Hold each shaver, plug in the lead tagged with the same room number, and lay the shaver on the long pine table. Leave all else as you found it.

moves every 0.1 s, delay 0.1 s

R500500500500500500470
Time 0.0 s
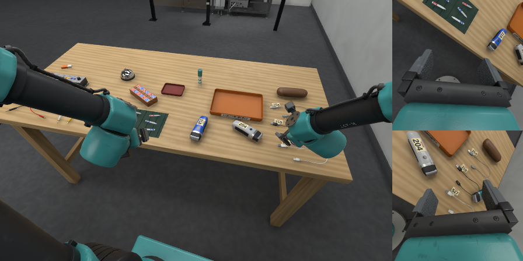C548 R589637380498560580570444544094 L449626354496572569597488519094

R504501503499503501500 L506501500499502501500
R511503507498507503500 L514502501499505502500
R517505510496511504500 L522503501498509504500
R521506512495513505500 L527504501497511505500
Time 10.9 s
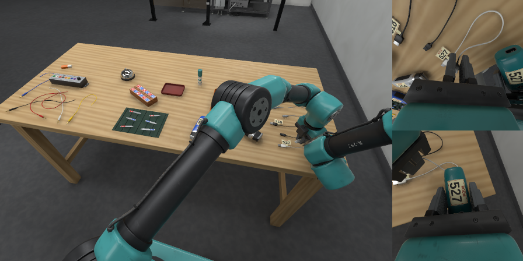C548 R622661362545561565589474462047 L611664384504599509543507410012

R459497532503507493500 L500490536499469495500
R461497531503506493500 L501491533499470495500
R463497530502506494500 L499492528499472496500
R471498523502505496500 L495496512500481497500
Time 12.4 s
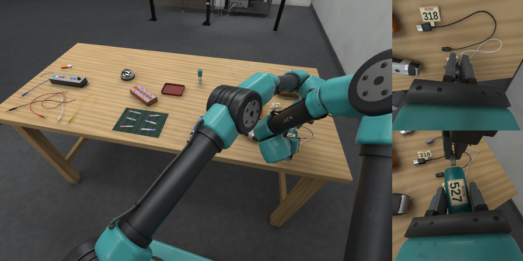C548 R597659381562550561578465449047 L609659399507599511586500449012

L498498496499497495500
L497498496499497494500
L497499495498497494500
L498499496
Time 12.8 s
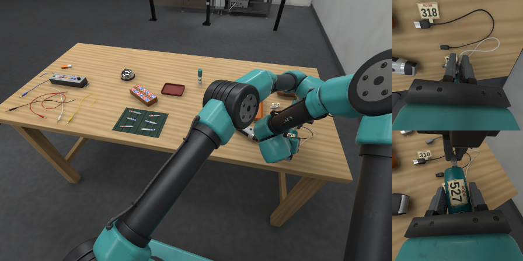C548 R597659381562550561578465449047 L608658398512599510588494452012

L498499496
L499501496
L499500498
L499500498
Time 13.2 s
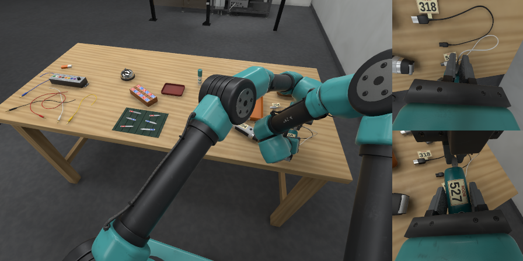C548 R597659381562550561578465449047 L607658396515598509588491454012

L499500497
hold
hold
hold
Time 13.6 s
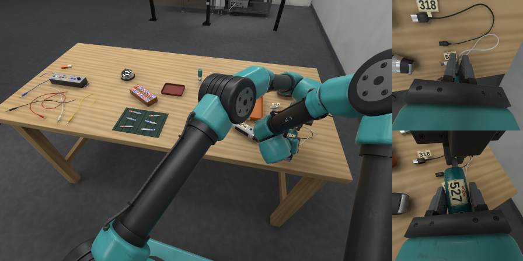C548 R597659381562550560578465449047 L607658396515598509588491454012

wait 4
L499501498
L498501496
L497501494
L496502492
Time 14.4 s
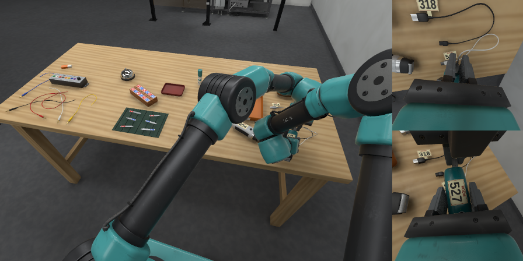C548 R597659381562550560578465449047 L607658395515598510588491454012

L496502492
L497502492
hold
hold
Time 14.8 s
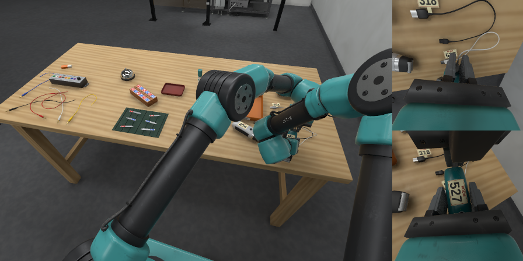C548 R597659380562551560578465449047 L606659394516598511588491454012

L499501499
L501500501
L502500503
L502500504
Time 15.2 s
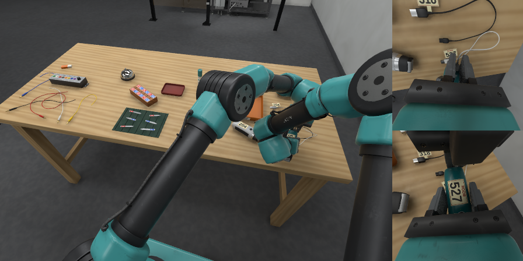C548 R597659381562551560578465449047 L606659394515598510588491454012

L501500503
hold
hold
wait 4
L499500498
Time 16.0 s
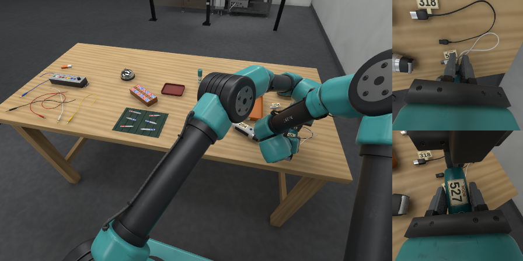C548 R598659382562550561579465449047 L606658394515598509588491454012

L498501496
L499500498
L501500501500500500518
hold
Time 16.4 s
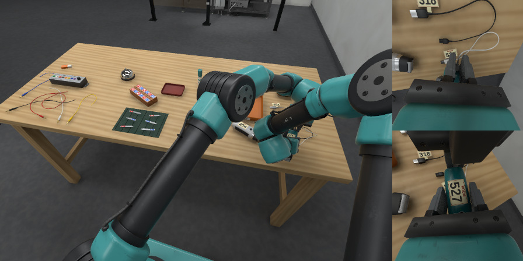C548 R597659381562550560578465449047 L606658394515598509588491454012

hold
hold
L500499501
L500493504
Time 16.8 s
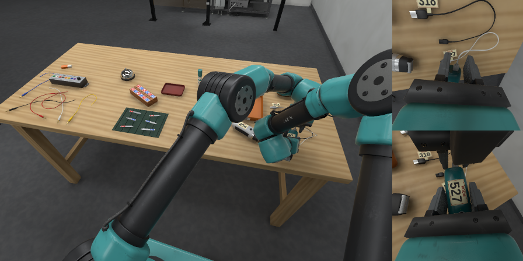C548 R597659381562550561578465449047 L606659394515598509588491454030

L498487508501499501500
L483487515505496504500
L465491520510492506500
L453494522514490507500
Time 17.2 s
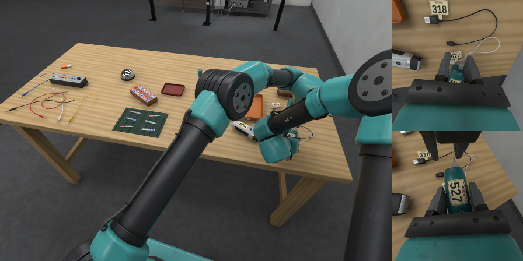C548 R597659381562550561579465449047 L601654399511598515590496457030

L451497521515490507500
L450498520516492506500
L449497520517493505500
L449496517516494503500
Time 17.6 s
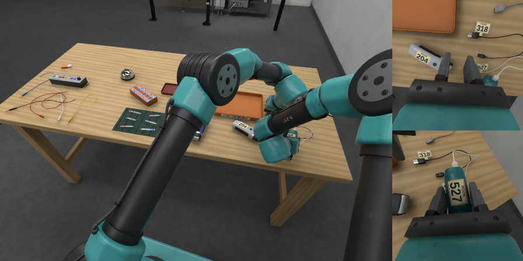C548 R598659381562550561579465449047 L579653408499592538595513471030

L449497515516495502500
L449497513516497500500
R500500500501501500500 L448497510515500499500
R502500499501504501500 L449496506513502498500
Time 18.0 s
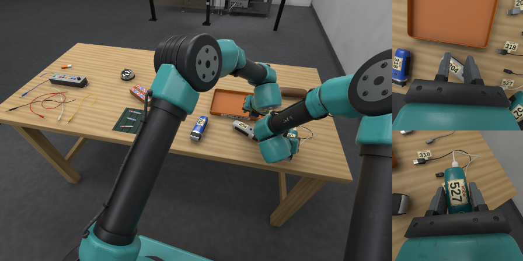C548 R598659381562550561578465449047 L557651414495581559596520481030

R506501497501508502500 L449497503511503497500
R511502495501516503500 L449497500509504495500
R515503494501522505500 L449498496507505493500
R517503493502526506500 L450498493505506493500
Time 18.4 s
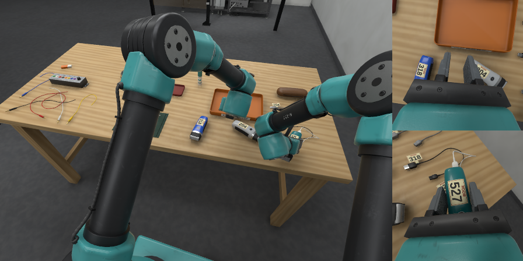C548 R601660380570552550569469435047 L535650415504570571596517478030

R517503492502527506500 L451498491503507493500
R517504492502527506500 L452498489500507492500
R517504492502528507500 L456499488498506492500
R516504492502528506500 L468500491498504494500
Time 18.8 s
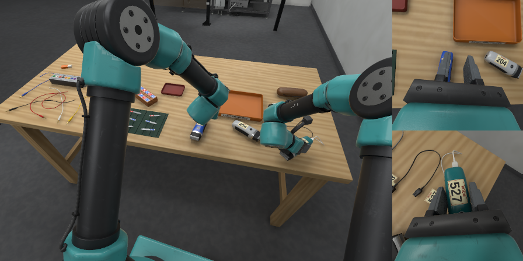C548 R609661376579558520540477411047 L514649411520567572595505468030

R516504492502527506500 L479499494498502497500
R515505492502527506500 L490500497
R514507493502525506500 L497500499
R509514495501516504500 L500501500500500500500
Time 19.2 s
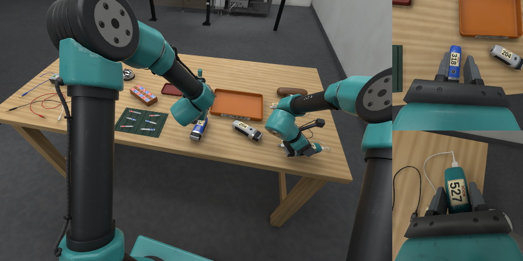C548 R615664373575565490502482402047 L506648409525567570594500466030

R504520498501508502500
R501518499
R501512500500500500517
R500505500
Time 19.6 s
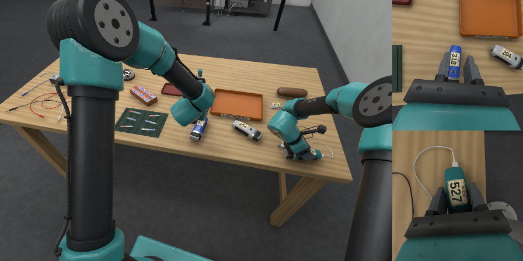C548 R617671372572567482491483402047 L506649409525567570594500466030

hold
hold
hold
hold
R500492502500499500500 L500506503500500500534
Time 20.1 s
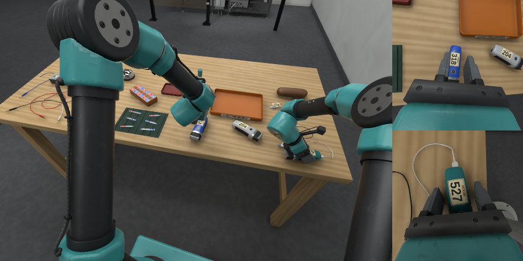C548 R617672372572568482492483402064 L506649409525567570594500466030

R500481503501498499466 L501513505
R500466505503498499500 L503523509
R500454507503498500500 L504529511
R498448508503500503500 L503526510
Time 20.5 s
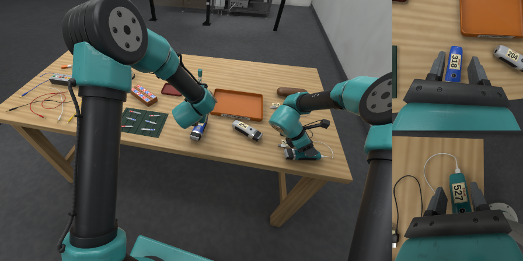C548 R617661374573567486494486401046 L507656412526567569594500465053

R497447508504502506500 L502516506
R496447510504503508500 L501508503
R496449512505504511500
R492454518508507516500 L500500500
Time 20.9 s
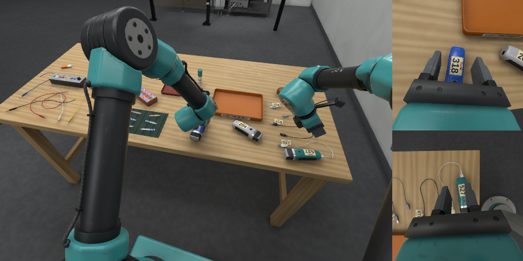C548 R616637378565575488493491401030 L508662414526567570594500465064

R489463524511509521500
R487485528513510525500
R488508529514511526500
R489531526512510524500
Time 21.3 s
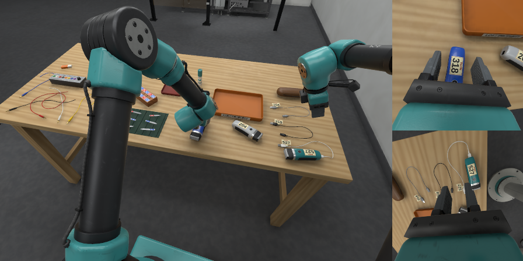C548 R611626388536593496480503402030 L508662414525567570594500466064

R490547522510508520500
R492556516508506514500
R494557510506504510500
R496557507504503508500
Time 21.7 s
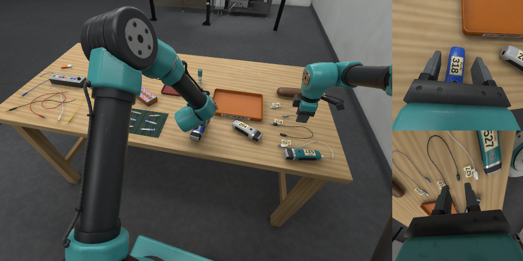C548 R607645397511599506468509406030 L508662414525567570594500465064

R497554506503503506500
R498541503502501503500
R499527501501500502500
R499513500501500501500
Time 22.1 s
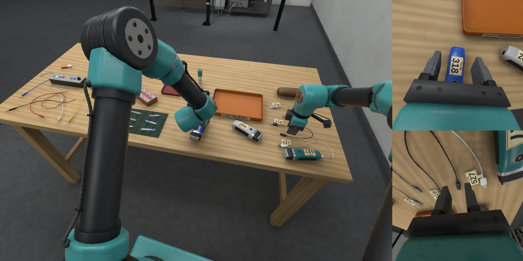C548 R606665399504600509465510407030 L508662414525567570594500466064

hold
hold
hold
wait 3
R501508502 L501507500
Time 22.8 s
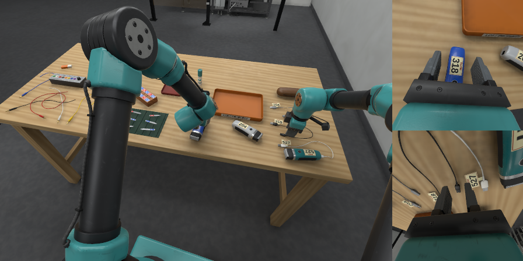C548 R605667399503599510465510407030 L508662414526567570594500465064

R501515504500501500500 L502514500
R501518504 L502520501
R500516503 L501521501
R500514502 L501520500
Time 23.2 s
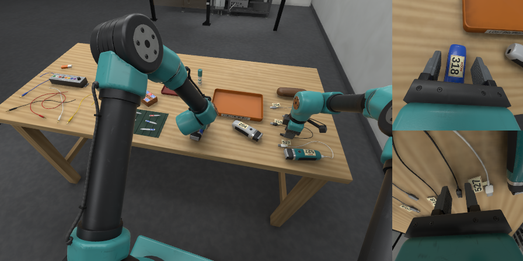C548 R606673400503599510464510407030 L508669414526567569594500465064

R501510501 L500515500
L500509500
R500502500
hold
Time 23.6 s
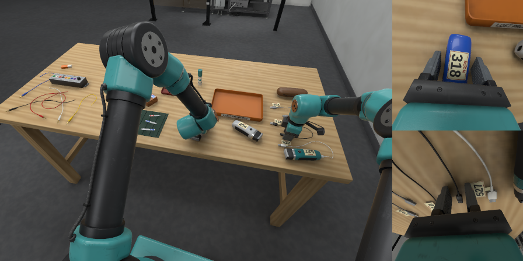C548 R606676401503599510464510407030 L508674414525567569594500466064

R500502500500500500470 L500501500501500500467
hold
hold
hold
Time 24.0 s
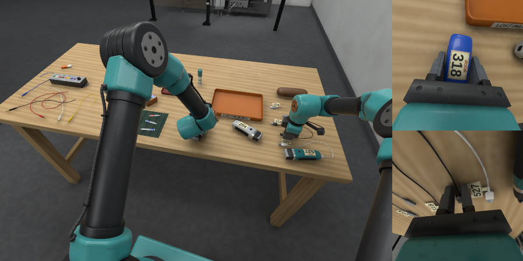C548 R606676401503600509464510407013 L508674414525567570594500465047

hold
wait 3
R499499500 L500494501
R499497500 L501484501
R500494500 L505469500501502499500
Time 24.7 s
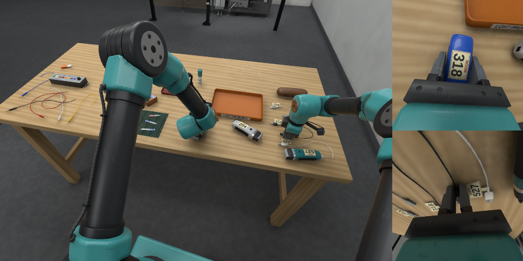C548 R606676401503599509464510407012 L508672414525567570594500466047

R501494500 L511458499501504499500
R501493501 L520455498501508500500
R502492501500499500500 L530459498501511500500
R504490501500498500500 L539465497501515500500
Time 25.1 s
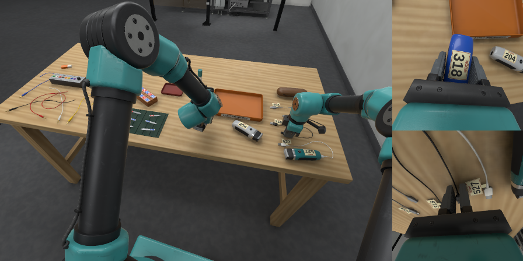C548 R606673401503599510464510407012 L515655414532566569591501458047

R506490501500497500500 L545472496500518501500
R507489501500497500500 L549478496499519501500
R507490501500497500500 L550484496498519501500
R510493502500495500500 L552488496499521501500
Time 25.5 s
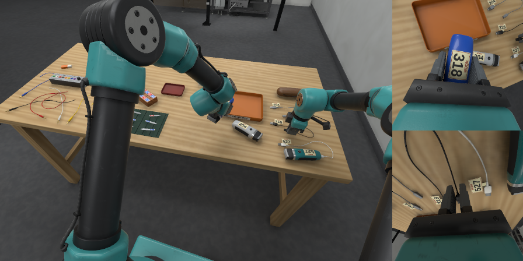C548 R609668401503599510468510406012 L535644412547567558577501436047

R514496502499494500500 L553491495499522501500
R516497503499493500500 L554496495499522501500
R517498503500492500500 L554501495499521501500
R517499503500492500500 L554505495499521500500
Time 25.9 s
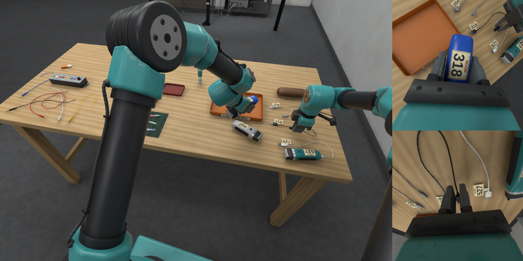C548 R615666402502600509478509403012 L558642410562568539552502415047

R516499503500493500500 L552510495499521500500
R512499503500494500500 L550515495499521499500
R511498502500494500500 L550519495500520498500
R510498502500494500500 L547524496500518498500
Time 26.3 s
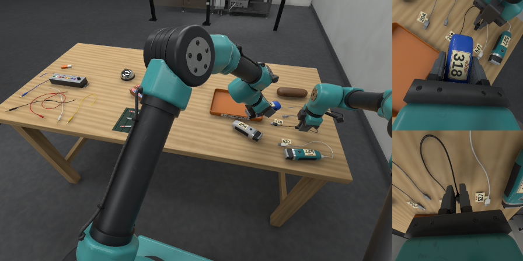C548 R621666404501600509488509401012 L580646408571569517524500403047

R509499502499494500500 L543528496500516498500
R505500502499496500500 L535534496500514498500
R501499502500497500500 L526537497499511498500
R498499501 L517532498499506499500
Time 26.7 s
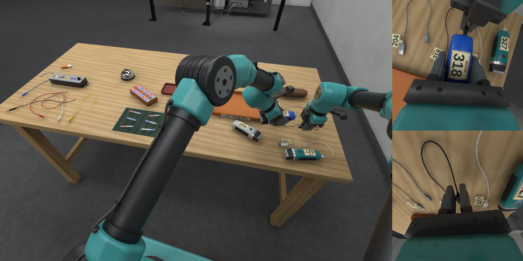C548 R624665404501600508495508400012 L597659406575567500501500400047

R496500501 L510522499499503499500
R494500500 L504510500
R494500500
L500500500
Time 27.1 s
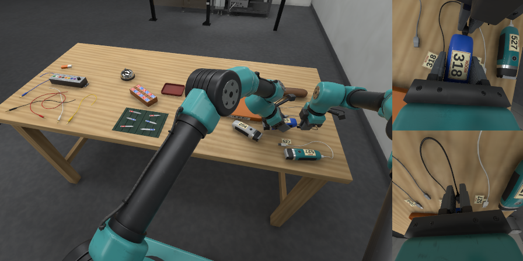C548 R622665405501600508496508400012 L601667406575566496496499400047

hold
hold
R500500500
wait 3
R500497500500500498500
R499494500500501495500
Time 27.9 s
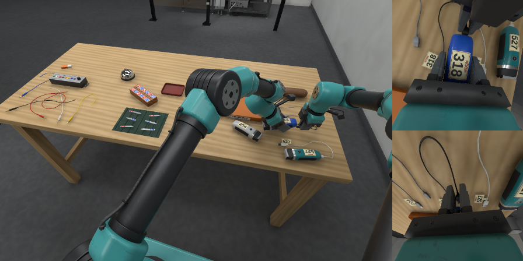C548 R622665405501600508496508400012 L601667406575566496496498400047

R499491501499501492500
R499489501499500491500
R498489501499500491500
R498490500499501492500
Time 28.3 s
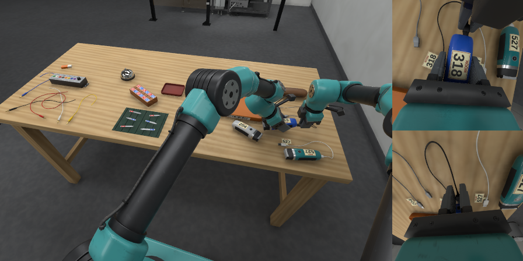C548 R621662405511599508496508400012 L601667406575566496496498400047

R497494500499501495500
R497498500
R496501501
R496500501
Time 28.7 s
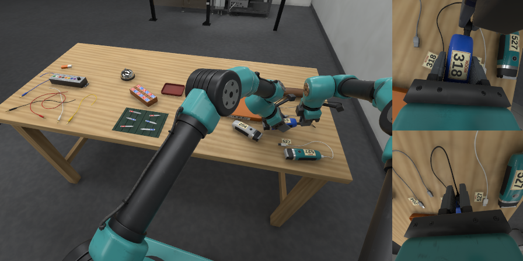C548 R620659405519598507496507400012 L601667406575566496496498400047

R497501500
R497501500
hold
R498500500
